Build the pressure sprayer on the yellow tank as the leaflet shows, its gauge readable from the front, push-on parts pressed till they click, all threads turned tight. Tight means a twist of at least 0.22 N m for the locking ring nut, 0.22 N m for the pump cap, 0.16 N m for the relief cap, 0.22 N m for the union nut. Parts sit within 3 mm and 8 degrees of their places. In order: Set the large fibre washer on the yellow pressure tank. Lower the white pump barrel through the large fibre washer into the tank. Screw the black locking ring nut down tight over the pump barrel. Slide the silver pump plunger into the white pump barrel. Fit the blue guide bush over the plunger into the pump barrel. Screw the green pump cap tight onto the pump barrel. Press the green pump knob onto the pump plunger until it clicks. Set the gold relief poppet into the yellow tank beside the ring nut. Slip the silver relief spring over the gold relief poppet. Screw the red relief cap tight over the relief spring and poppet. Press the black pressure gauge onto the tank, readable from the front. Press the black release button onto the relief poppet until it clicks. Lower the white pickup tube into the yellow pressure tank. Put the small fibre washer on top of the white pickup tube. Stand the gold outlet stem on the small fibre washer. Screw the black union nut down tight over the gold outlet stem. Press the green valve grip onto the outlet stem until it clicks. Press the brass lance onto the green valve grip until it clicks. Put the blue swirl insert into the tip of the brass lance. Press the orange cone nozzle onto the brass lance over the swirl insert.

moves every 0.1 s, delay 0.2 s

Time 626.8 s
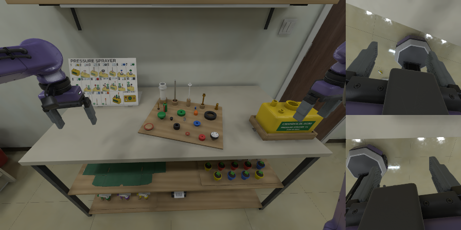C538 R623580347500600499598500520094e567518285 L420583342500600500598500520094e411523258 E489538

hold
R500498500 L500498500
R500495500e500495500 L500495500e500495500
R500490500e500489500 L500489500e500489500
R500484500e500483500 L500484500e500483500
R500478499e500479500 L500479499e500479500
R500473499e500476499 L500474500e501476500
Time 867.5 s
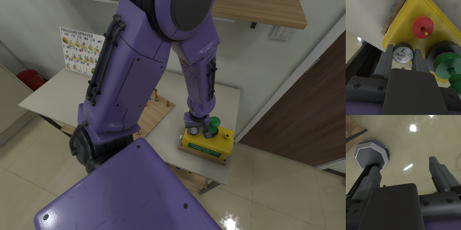C556 R665574188500600500567500426094e583512206 L527647327501600501599499510038e502515307 E548556

hold
hold
L500500501500500500500
hold
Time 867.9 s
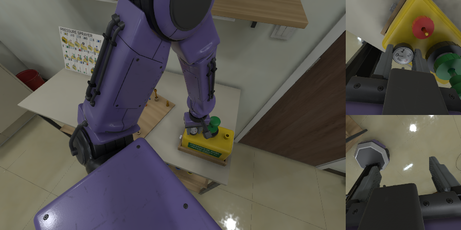C556 R665574188500600499567500426094e583512204 L526647326500600500599500510038e501514305 E548556

hold
hold
L500500500500500500511
hold
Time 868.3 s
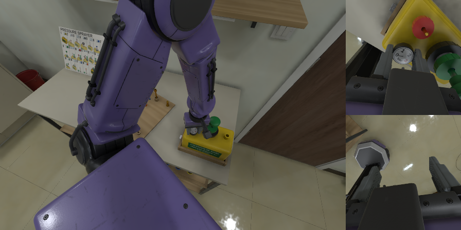C556 R665574188500600500567500426094e583512205 L526647326500600501599500510038e501514305 E548556

hold
hold
L500495500
L500486500
L496478503500499500500
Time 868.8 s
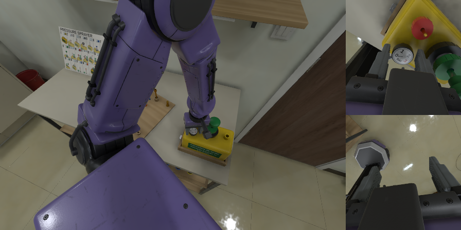C556 R665574188500600500567500426094e583512205 L526647326500600501599500510049e501514305 E548556

L489472509
L478474518500498500500
L466481528500498500500
L457492535500497500500
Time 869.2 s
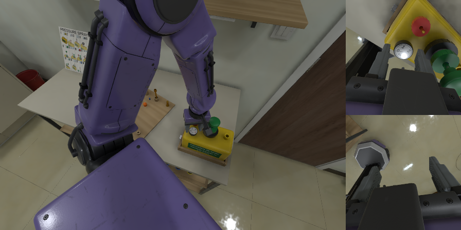C556 R665574188500600500567500426094e583512205 L525641327500600501599500511049e496510302 E548556

L451501538
L449508537500497501500
L448513535500497501500
L447516533500496501500
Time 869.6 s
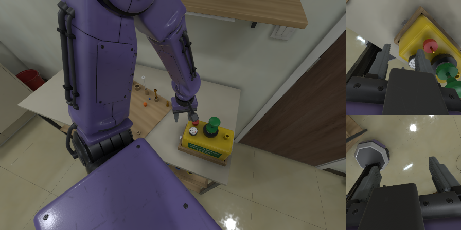C556 R665574188500600500567500426094e583512205 L511636338501600501599499514049e485507306 E548556

L447518532500496501500
L447519532501496501500
L447521532501496501500
L447521532501496501500
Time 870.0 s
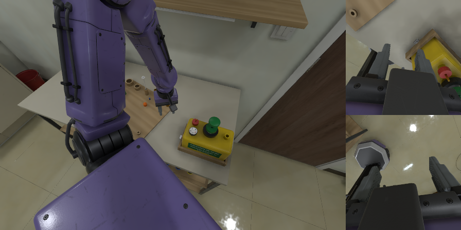C556 R665574188499600500567500426094e583512205 L493641350501600500598499518049e476510317 E548556

L447521532500495501500
L447520532500495501500
L447520532501495501500
L447519532501496501500e464523520
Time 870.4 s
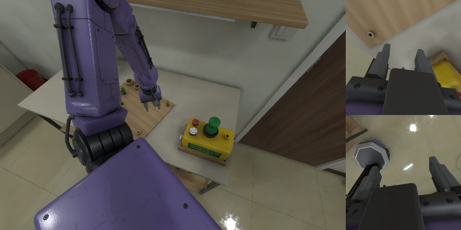C556 R665574188500600500567500426094e583512204 L475648361500600500597500523049e466516328 E548556

L447519533501496501500e463525518
L447518534501496500500e463527516
L447518534500496500500e467528514
L447518534500496500500e469531513
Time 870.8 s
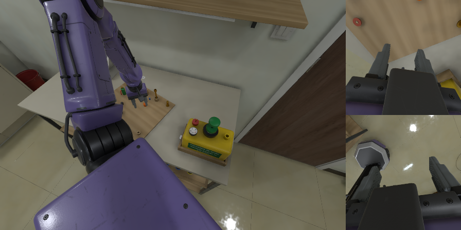C556 R665574188499600500567500426094e583512205 L456655372500600500596500529049e453525335 E548556

L448519534500496501500e471533512
L449521533501497501500
L451524532501497501500
L457526529
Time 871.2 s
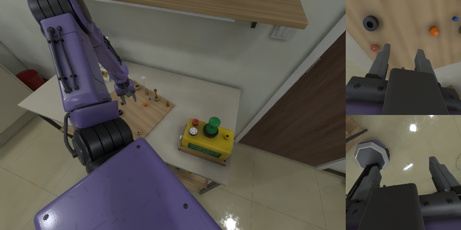C556 R665574188499600500567500426094e583512205 L438661384501600499594500533049e441536340 E548556

L465526524501498501500
L476524517
L486522511501498501500
L493517506
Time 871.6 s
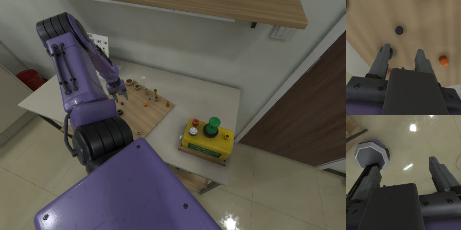C556 R665574188500600500567500426094e583512204 L422670394500600499593500536049e433550343 E548556

hold
L499503501
hold
hold
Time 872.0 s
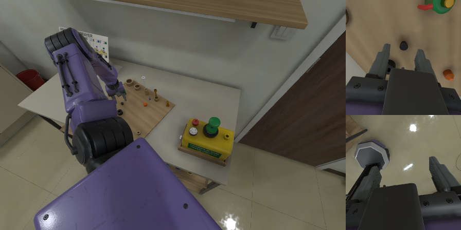C556 R665574188500600500567500426094e583512205 L418677397500600500593501537049e430558344 E548556

hold
L501507500500500499483
L501515500
L501519500
L500517501
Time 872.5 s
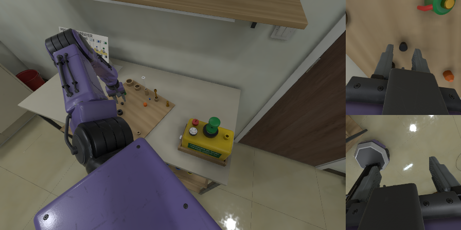C556 R665574188500600500567500426094e583512205 L418678398500600500593500537032e430558345 E548556

L500511500
L500505500
hold
hold
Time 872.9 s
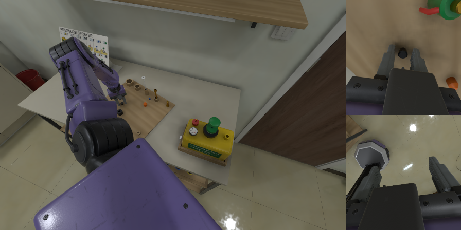C556 R665574188500600499567500426094e583512204 L418684397500600500593500538032e429564345 E548556

hold
L500500500500500500479
hold
hold
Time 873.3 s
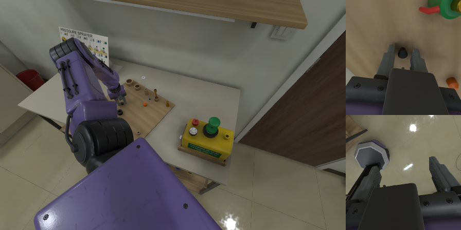C556 R665574188500600500567500426094e583512205 L418684398500600500593500538032e429564345 E548556

hold
L500498500
L502489499500502500500
L506478497500503500500
L518467491500506500500
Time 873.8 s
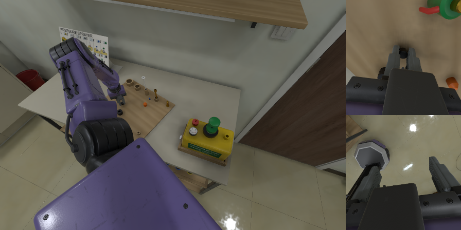C556 R665574188500600500567500426094e583512205 L418684398500600500593500537017e429564345 E548556

L530461484500508500500e516453495
L541461477500511500500e520450492
L548464474499512500500e523453490
L551468473499514500500
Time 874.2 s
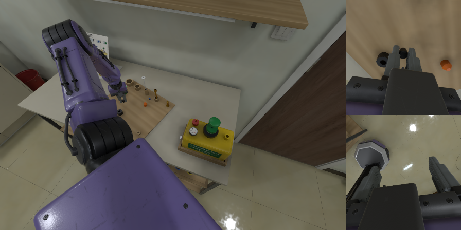C556 R665574188500600499567500426094e583512205 L426672394500600501595499530017e433552344 E548556

L553470473499515500500
L553472472499517500500
L554472472499518500500
L555472472499519499500
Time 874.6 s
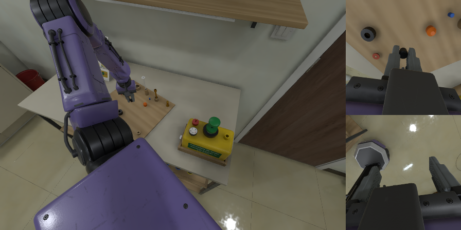C556 R665574188500600499567500426094e583512205 L443661385500600501599500513017e442536340 E548556

L555471471499520499500
L554472472500521499500
L554472472500522500500e520475478
L554473472500522500500
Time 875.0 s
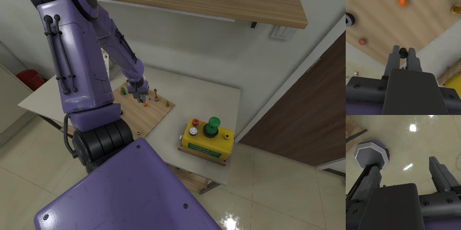C556 R665574188500600499567500426094e583512205 L462650375500600500600500490017e452524334 E548556

L555473472499521500500
L555474471499521500500
L555475471499520500500
L555477470499520500500
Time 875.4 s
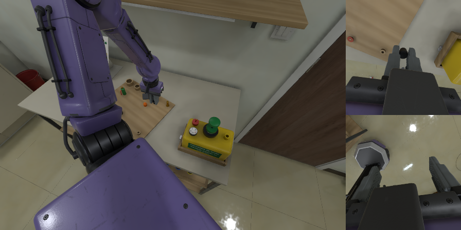C556 R665574188500600499567500426094e583512205 L481641365500600501594500465017e459515326 E548556

L556478471499519499500
L557479470499517499500
L558481470500516499500
L558485469500514499500e520497491
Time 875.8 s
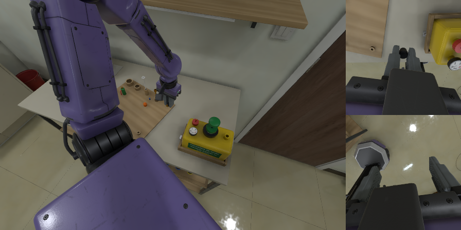C556 R665574188500600499567500426094e583512205 L500632355500600500583501444017e466510319 E548556

L557490470500513499500
L550498474499511499500
L541506478499509500500
L528513485499507499500
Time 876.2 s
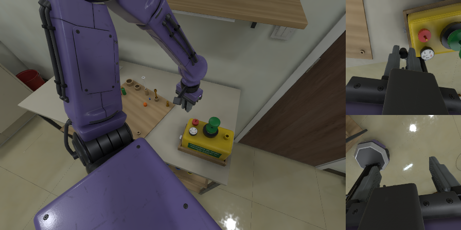C556 R665574188500600499567500426094e583512205 L520627344500600501572501431017e473508314 E548556

L517517491499505499500
L508513496
hold
hold
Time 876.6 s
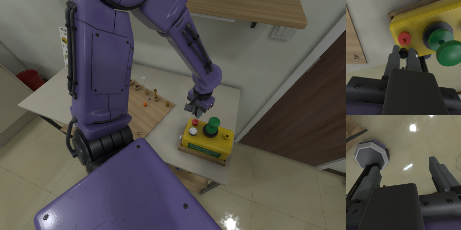C556 R665575188500600500567500426094e583512205 L529632339500600500566500425017e482511315 E548556

hold
hold
hold
L500503501
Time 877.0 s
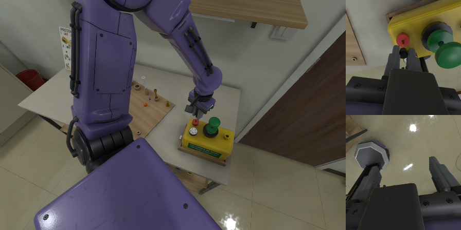C556 R665574188500600500567500426094e583512205 L530633339500600500566500425017e484512316 E548556

L500505501
L499507500
L500506500
L500506499
L500506499
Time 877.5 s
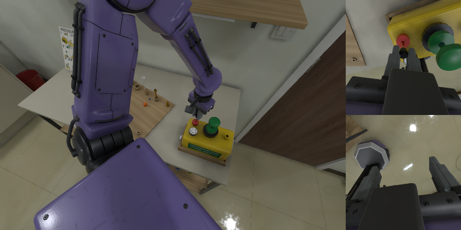C556 R665574188500600500567500426094e583512205 L530634339500600500566500425017e484512316 E548556

L500507499
L500507500
L500506500
L500506500
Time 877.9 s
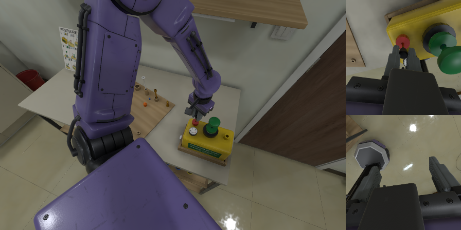C556 R665574188500600500567500426094e583512205 L530637338500600500566500425017e486513317 E548556

L499506500
L499506500
L500505500
L500505500
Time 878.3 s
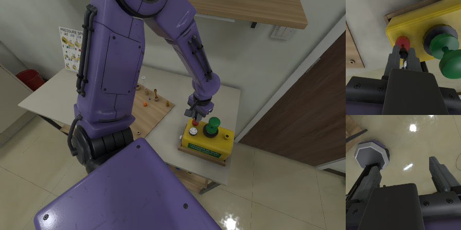C556 R665574188500600500567500426094e583512205 L530639338500600500566500425017e488514318 E548556

hold
L500500500
hold
hold
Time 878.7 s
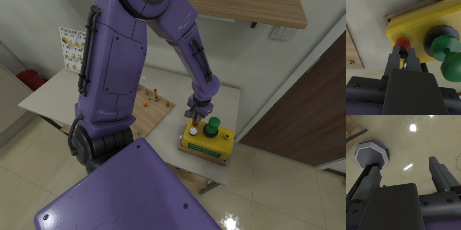C556 R665574188500600500567500426094e583512205 L530640339500600500566500425017e489515319 E548556

hold
hold
hold
L500500500500500500490
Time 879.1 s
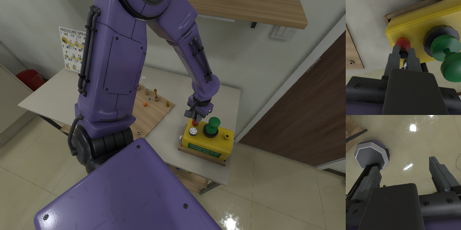C556 R665574188500600500567500426094e583512205 L530640338500600500566500425017e488515318 E548556

L500502500
L500504500
L499507500
L499509500
L499512500
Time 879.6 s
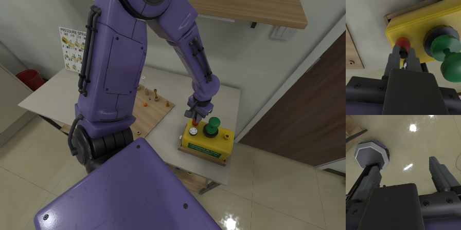C556 R665574188500600500567500426094e583512205 L530640339500600500566500425016e489515319 E548556

L500514500
L500516500
L499518500
L499520500
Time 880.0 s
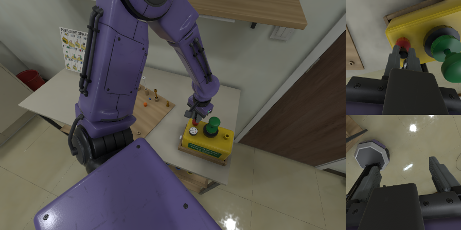C556 R665575188500600500567500426094e583512206 L530641339501600501566500425016e490515319 E548556

L502501503500500500500
hold
hold
L501500501
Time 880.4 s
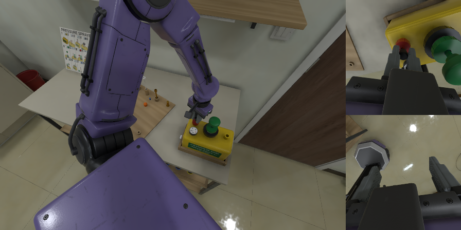C556 R665575188500600500567500426094e583512206 L530642340501600501566500425017e490516320 E548556

hold
hold
L501500501500500500500
L501500501500500500511
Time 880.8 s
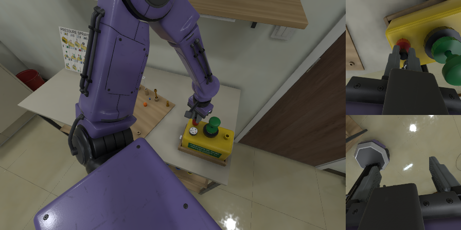C556 R665574188500600500567500426094e583512205 L530641339501600501566500425016e490515319 E548556

hold
hold
hold
L500498500
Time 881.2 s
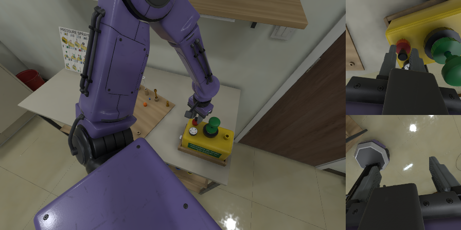C556 R665574188500600499567500426094e583512205 L530641339500600501566500425027e490515318 E548556

L500491500
L499481501
L493473507500498500500
L484469514500495500500
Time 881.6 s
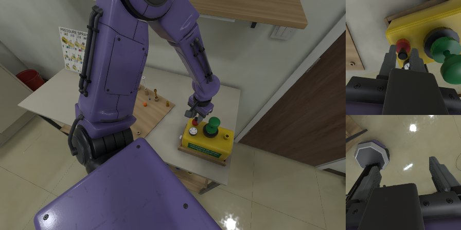C556 R665574188500600499567500426094e583512205 L530640339501600501566500425027e489515318 E548556

L472473526499491500500
L461480537499489500500
L454489545499488500500
L452495548500487501500
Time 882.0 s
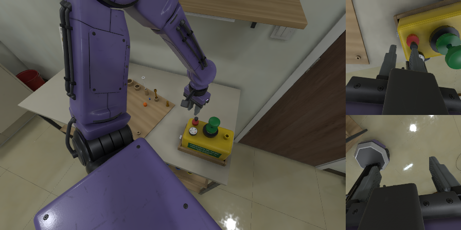C556 R665575188499600500567500426094e583512205 L524629346501600501571500429027e480510316 E548556

L452500549500485501500e475506515
L453503549501483501500e478509517
L453506550500482501500e481511519
L453507551500481501500e485513519
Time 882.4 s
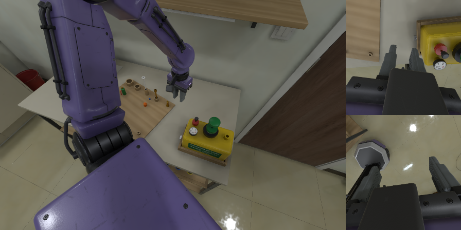C556 R665574188500600500567500426094e583512204 L508628362501600500582499442027e469511319 E548556

L454507552500481501500e487515520
L454507552501480501500
L455507552501481501500
L455505552501481500500
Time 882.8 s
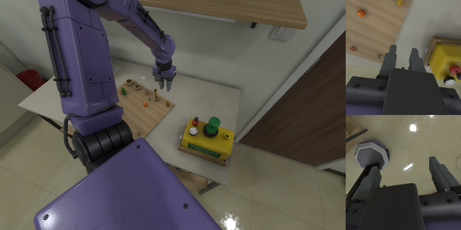C556 R665575188500600500567500426094e583512205 L491630380501600499593499462027e462516327 E548556

L455504552501483500500
L456504553501483500500
L456506553500485501500
L457508551500487501500
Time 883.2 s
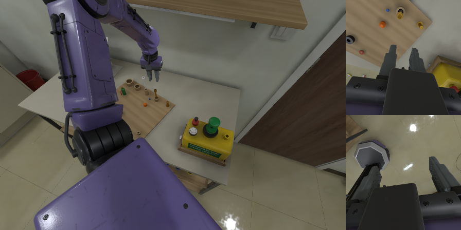C556 R665575188500600500567500426094e583512205 L475632398501600500599499484027e457523334 E548556

L463512545501489501500e489537523
L470517536501491500500
L481520524501493500500
L489521514501495500500
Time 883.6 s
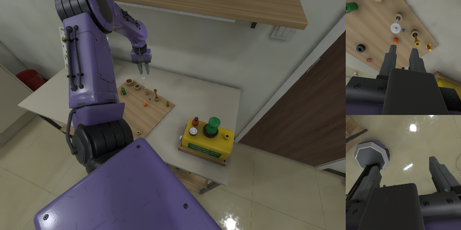C556 R665575188500600500567500426094e583512204 L461635415500600499600500500027e454535343 E548556

L496515507
hold
hold
L500500500
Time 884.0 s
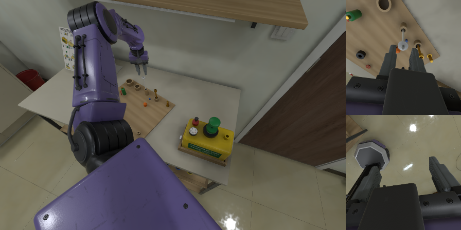C556 R665574188500600500567500426094e583512204 L457641420500600500600500506027e452544348 E548556

hold
L500501500500500500494
L500506499
L500512498
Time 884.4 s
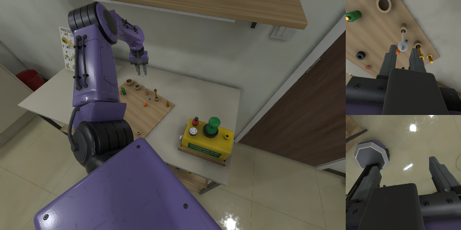C556 R665575188500600500567500426094e583512205 L457641421500600500600500505027e452545348 E548556

L500516498
L500516499
L500511500
hold
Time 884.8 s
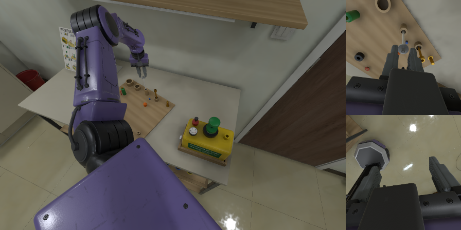C556 R665575188500600500567500426094e583512205 L457646420500600500600500505021e452546349 E548556

hold
hold
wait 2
L500500500500500500479
hold
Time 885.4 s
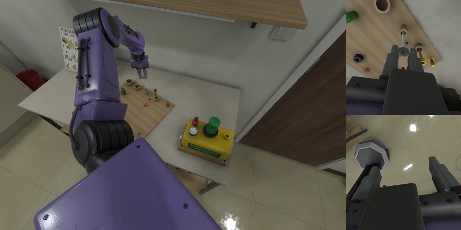C556 R665575188500600499567500426094e583512205 L457648420500600500600500506021e453548349 E548556

hold
hold
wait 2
L500494500
L500482500
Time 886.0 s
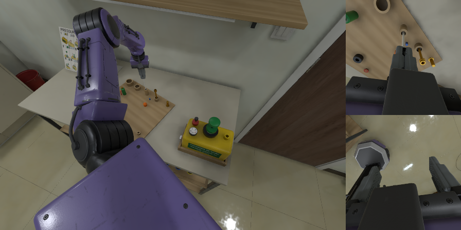C556 R665575188500600500567500426094e583512205 L457648420500600500600500505005e453548349 E548556

L500469500
L500461499
L504464499
L512475500500502500500
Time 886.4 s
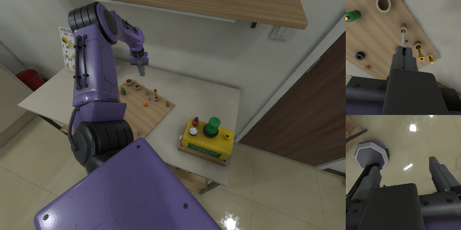C556 R665574188500600499567500426094e583512204 L457641420500600500600500506005e453544348 E548556

L525488500499504500500
L540499498499506500500
L552505492500508500500
L560507485500510500500
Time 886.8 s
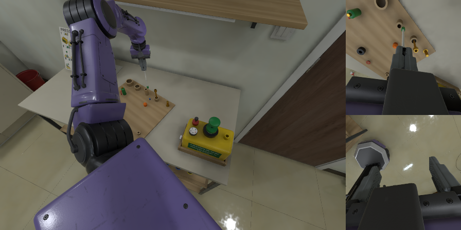C556 R665574188500600500567500426094e583512205 L463632420500600500600500503005e454539346 E548556

L562506477500511500500
L561504472500512500500
L558502468500512500500
L556500464500513499500e520484488
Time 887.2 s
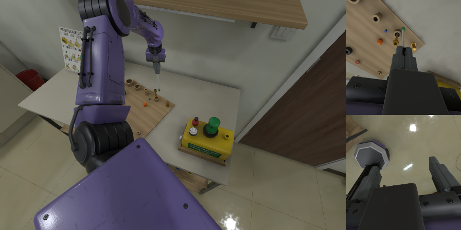C556 R665575188500600499567500426094e583512205 L483635414500600500600500491005e463537345 E548556

L554498462500514499500e518484487
L553495459500515499500e518484486
L552493458500516500500e520483484
L550491456500516500500
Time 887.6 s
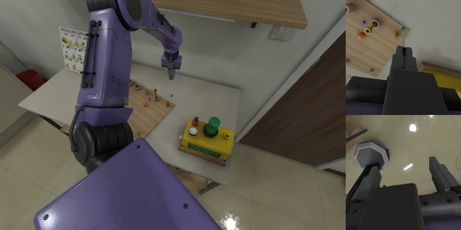C556 R665574188500600499567500426094e583512205 L503635402500600500597500474005e472531341 E548556

L548489455499517500500
L547487454499517500500
L545484454499518500500
L544482453500518500500
